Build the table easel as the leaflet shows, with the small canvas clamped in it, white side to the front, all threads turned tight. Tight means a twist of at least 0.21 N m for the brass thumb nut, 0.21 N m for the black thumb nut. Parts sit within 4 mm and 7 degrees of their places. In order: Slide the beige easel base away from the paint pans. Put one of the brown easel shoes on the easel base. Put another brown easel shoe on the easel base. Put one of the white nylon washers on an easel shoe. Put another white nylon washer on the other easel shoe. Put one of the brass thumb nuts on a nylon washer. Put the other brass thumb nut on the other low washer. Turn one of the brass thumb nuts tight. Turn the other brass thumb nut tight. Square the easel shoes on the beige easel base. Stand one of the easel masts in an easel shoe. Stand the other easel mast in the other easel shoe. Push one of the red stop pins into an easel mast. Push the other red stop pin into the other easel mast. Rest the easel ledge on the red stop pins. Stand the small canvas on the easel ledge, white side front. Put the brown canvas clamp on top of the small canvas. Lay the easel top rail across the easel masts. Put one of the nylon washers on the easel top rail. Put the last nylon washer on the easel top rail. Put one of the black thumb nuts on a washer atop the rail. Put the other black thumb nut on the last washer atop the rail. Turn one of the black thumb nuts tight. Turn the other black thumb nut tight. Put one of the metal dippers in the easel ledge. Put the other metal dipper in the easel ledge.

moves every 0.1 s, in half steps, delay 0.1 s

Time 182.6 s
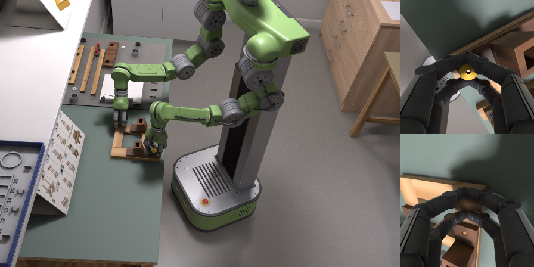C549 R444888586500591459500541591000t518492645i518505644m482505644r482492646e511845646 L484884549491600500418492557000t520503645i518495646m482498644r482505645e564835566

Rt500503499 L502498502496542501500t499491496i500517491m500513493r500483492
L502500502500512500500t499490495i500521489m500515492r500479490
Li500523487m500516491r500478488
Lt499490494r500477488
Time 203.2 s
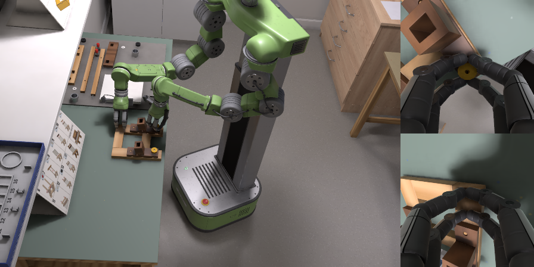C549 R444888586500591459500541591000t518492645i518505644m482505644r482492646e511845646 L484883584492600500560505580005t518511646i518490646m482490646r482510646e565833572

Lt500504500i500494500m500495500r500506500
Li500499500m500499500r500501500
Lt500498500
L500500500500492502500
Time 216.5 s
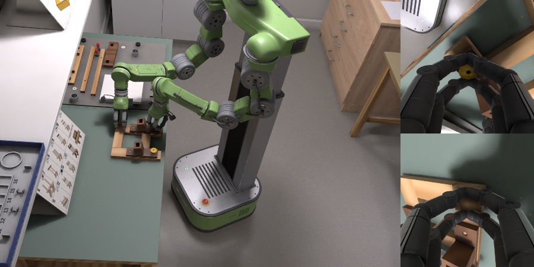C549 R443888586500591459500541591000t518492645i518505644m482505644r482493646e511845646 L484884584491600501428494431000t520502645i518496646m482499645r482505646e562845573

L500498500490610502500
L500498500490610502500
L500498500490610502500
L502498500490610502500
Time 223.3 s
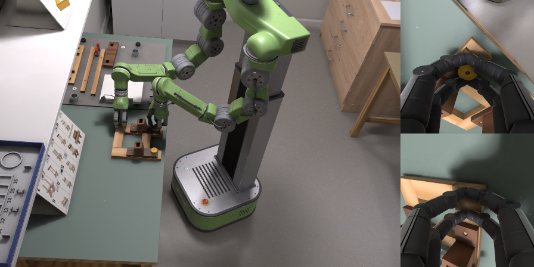C549 R444888586500591459500541591000t518492646i518505644m482505644r482492645e511845646 L484884584491600500557505418000t519503646i518492646m482494646r482506646e560851573

L502498500490612500500t499493497
L500498500490612502500
L500498500490610502500
L502498500490610502500
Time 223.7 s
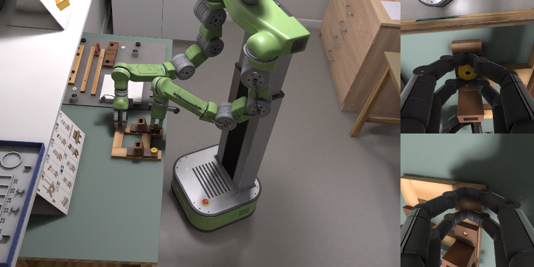C549 R443888586500591459500541591000t518492646i518505644m482505644r482492645e511845646 L484884584492600500480498402000t519503646i518492646m482495646r482506646e561848573

L500498500490610500500
L500498500490610500500
L500498500490612500500m500511495
L502498500492612499500
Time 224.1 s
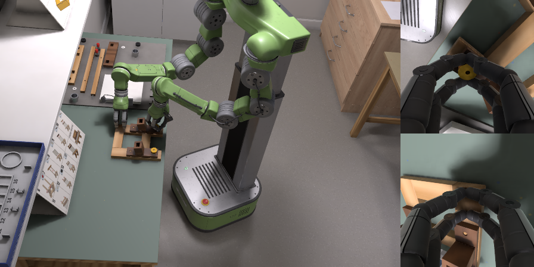C549 R443888586500591459500541591000t518492646i518505644m482505644r482492645e511845646 L484884584492600500416493446000t519503646i518492646m482496645r482505645e562845573

L502498500492610501500
L502498500492610501500
L502498502490610502500
L502498502490610502500
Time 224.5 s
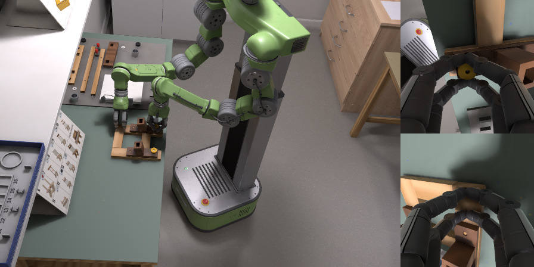C549 R443888586500591459500541591000t518492646i518505644m482505644r482492645e511845646 L484884584492600500403492524000t519503646i518492646m482498644r482504645e563842573

L502498502490612500500
L502498500490610500500t499494497r500490496
Rr500504499 L502498502490612500500i500511495
L500498502490610502500
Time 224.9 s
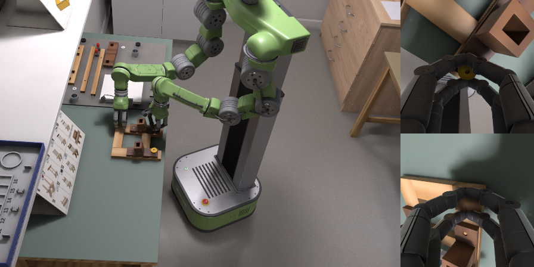C549 R443888586500591459500541591000t518492646i518505644m482505644r482492645e511845646 L484884584492600500451496587000t519502645i518494645m482498644r482505645e564838573

L500498500490610502500
L502498500492610501500
Re500504500 L502498500492604499500e506470499
L502498500494572501500t499499499i500506497m500503499r500495497
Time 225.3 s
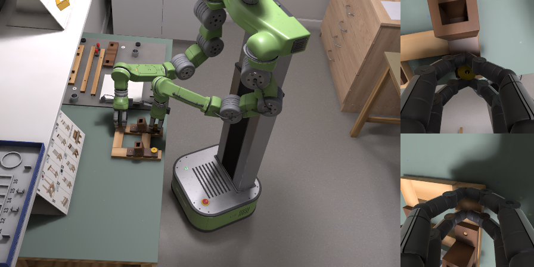C549 R443888586500591459500541591000t518492646i518505644m482505644r482493646e511845646 L484884584492600500528502596000t519501645i518494645m482498644r482505645e565835572

L502498500496536501500t499509501i500497500m500493501r500504500
L502498500498512502500t499515501i500490501m500486502r500511501
Lt499515501i500489501m500485503r500512502
L502500502500500500500t499512501i500489501m500486503r500512502
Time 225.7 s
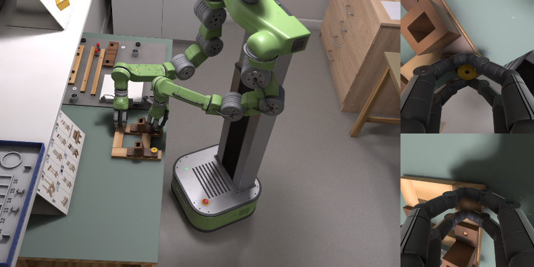C549 R443888586500591459500541591000t518492646i518505644m482506644r482493646e511846646 L484884584491600499559505580000t519508646i518492646m482494645r482508645e565832572

Lt500504501i500495501m500494501r500505501
L500500500i500499500m500499500
Lt500498500r500499500
L502500500502500500500
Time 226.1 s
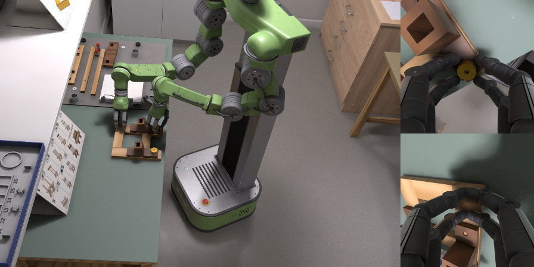C549 R443888586500591459500541591000t518492646i518505644m482505644r482493646e511846646 L484884584491600499559505580020t518518647i518482647m482482647r482518647e565832572

L502500500502492502500
L502500498504456501500
L502500500508414499500
L500498500510392498500
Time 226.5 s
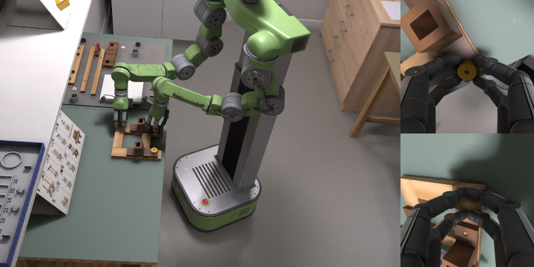C549 R443888586500591459500541591000t518492646i518505644m482505644r482493646e511846646 L485884584491600500549504587018t518517647i518483646m482483647r482517647e566832572

L500498500510388500500
L500500500510388500500
L502500500510388500500
L502500500510388498500
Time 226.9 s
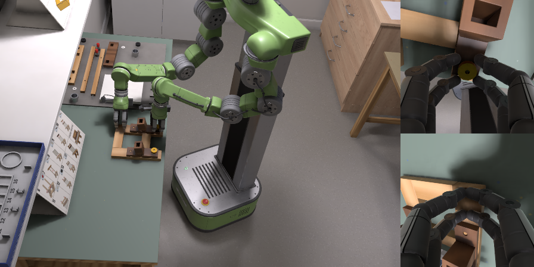C549 R443888586500591459500541591000t518492646i518505644m482505644r482493646e511846646 L484884584491600501472497596017t518517647i518483646m482483647r482517647e565836572

L502498500510390498500
L500498500508390499500
L500500500508388499500
L502500502510388498500
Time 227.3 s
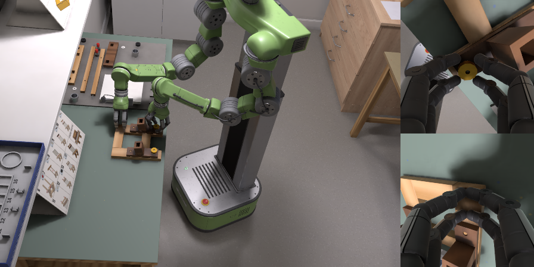C549 R443888586500591459500541591000t518492646i518505644m482505644r482493646e511846646 L484884584491600501411492545017t518517647i518483646m482483647r482517647e564839572

L502500502510388500500
L502500500510390500500
L500498500510390498500
L500498500510388498500
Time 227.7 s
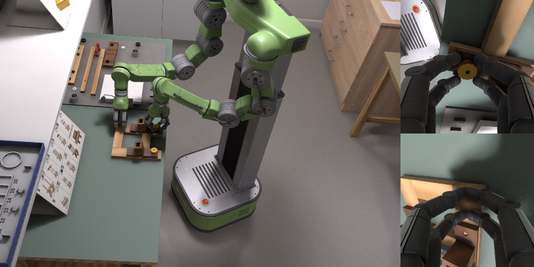C549 R443888586500591459500541591000t518492646i518505644m482505644r482493646e511846646 L485884584491600501406492466017t518517647i518483646m482483647r482517647e563843573

L500500500510388498500
L502500500510388500500
L502500500510388498500
L502500500510388498500
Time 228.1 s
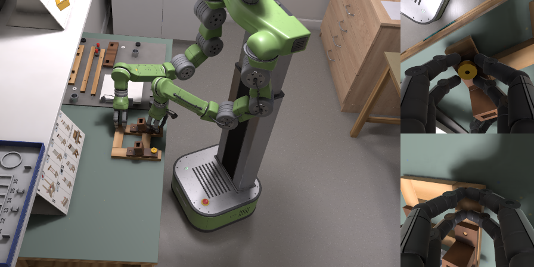C549 R443888586500591459500541591000t518492646i518505644m482505644r482493646e511846646 L484884584491600501460497408017t518517647i518483646m482483647r482517647e562846573

L500500500510388498500
L500498502510390498500
L500498500508390499500
L502500500508388501500
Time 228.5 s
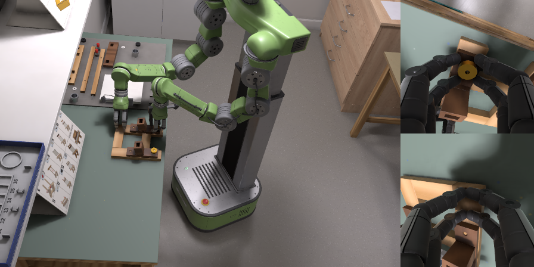C549 R443888586500591459500541591000t518492646i518505644m482505644r482493646e511846646 L484884584491600501539504408017t518517647i518483646m482483647r482517647e561849573

L502500500510388500500
L502498500510388500500
Re500504500 L502498500510388498500e496502501
L502500502510388498500
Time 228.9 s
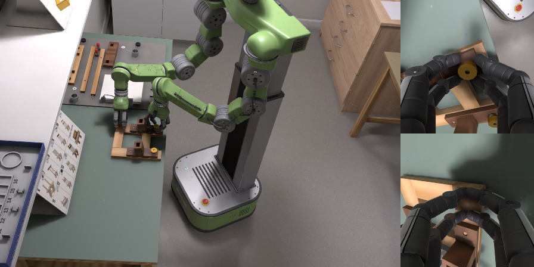C549 R443888586500591459500541591000t518492646i518505644m482505644r482493646e511846646 L484884584491600500593509465017t518517647i518483646m482483647r482517647e560852573

L502500500510388500500t500497500i500503500m500503500r500497500
L500500500510390500500t500495500i500505500m500505500r500494500
L500500500510396500500t500495500m500505500
L502498500506434499500t500495500i500505500m500505500r500494500
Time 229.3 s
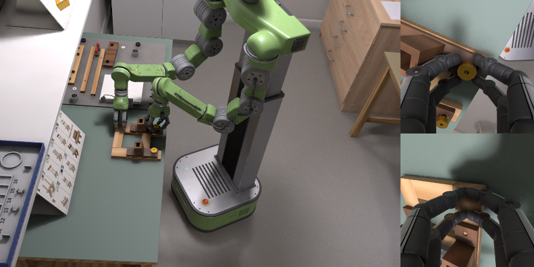C549 R443888586500591459500541591000t518492646i518505644m482505644r482493646e511846646 L484884584491600501589508545013t518514647i518485647m482485647r482515647e559854573

L502498500502474500500t500495500i500505500m500505500r500494500
Lt500495500i500505500m500505500r500494500
Lt500500499i500505500m500501500r500494500
L502500500498510500500i500505500r500499499
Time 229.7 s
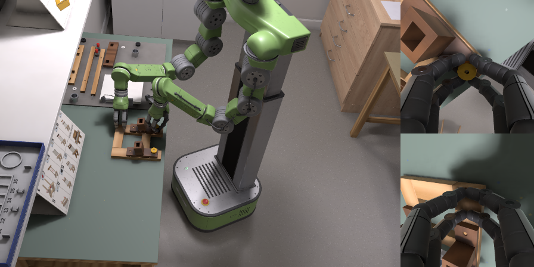C549 R443888586500591459500541591000t518492646i518505644m482505644r482493646e511846646 L484884584491600501572506569003t518509647i518490647m482490647r482509647e559854573

L502500500496548501500t500496498i500504498m500506497r500494497
L500500500492588501500t500492498i500509496m500511496r500489495
L502500500490608502500t500491498i500509495m500512495r500488495
L502498502490612500500t500493497i500509495m500511495r500488494
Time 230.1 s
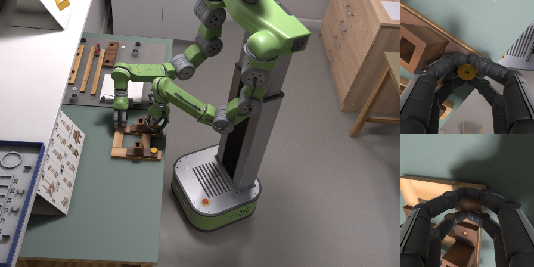C549 R443888586500591459500541591000t518492646i518505644m482505644r482493646e511846646 L484884584491600500590508542000t519507646i518493647m482492646r482508647e559854573

L502498502490614500500t500493497i500510495m500510495r500487494
L500498500490616502500i500512494m500511495r500486493
L500498500490614502500
L502498500490614500500
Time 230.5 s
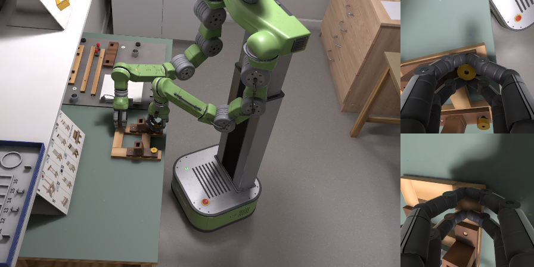C549 R443888586500591459500541591000t518492646i518505644m482505644r482493646e511846646 L484884584491600501592508462000t519505645i518493646m482494645r482506647e560852573

L502498500490614500500
L502498502490612502500
L502498502490614502500
L502498500490614502500
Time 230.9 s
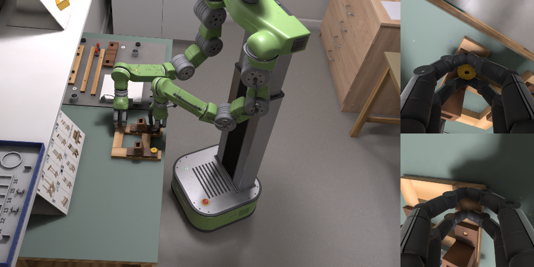C549 R443888586500591459500541591000t518492646i518505644m482505644r482493646e511846646 L484884584491600501535504406000t519505645i518493646m482494645r482506647e561849573

L502498500490614502500
L502498500490614502500
L502498500490614502500t500496498i500508497m500507497r500490496
L502498500490606502500
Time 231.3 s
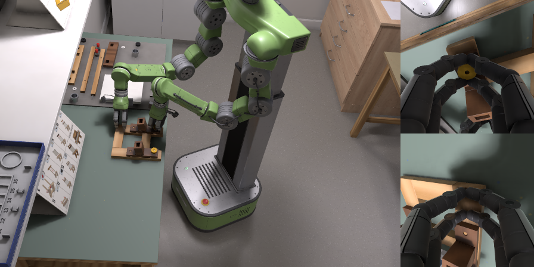C549 R443888586500591459500541591000t518492646i518505644m482505644r482493646e511846646 L484884584491600501454497411000t519505645i518493646m482495645r482506647e562846573

L502498500494568501500m500506497
L502500502498526500500
L500500500t499496498i500510495m500507496r500488494
Lt499495498i500511495m500508496r500487494
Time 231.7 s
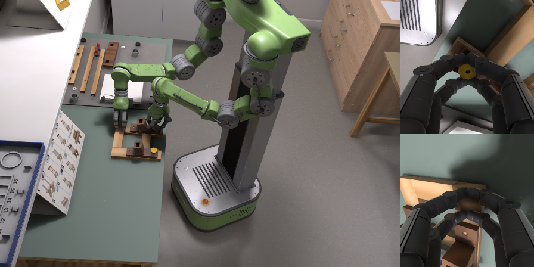C549 R443888586500591459500541591000t518492646i518505644m482505644r482493646e511846646 L485884584492600501417493445000t519504645i518492646m482495645r482507647e563844573

L500500500498508500500t499494497i500513494m500510495r500485493
L502500500496544501500r500486493
L502498500492582501500t499494497r500485493
Re500504500 L500498500492602501500e506480499
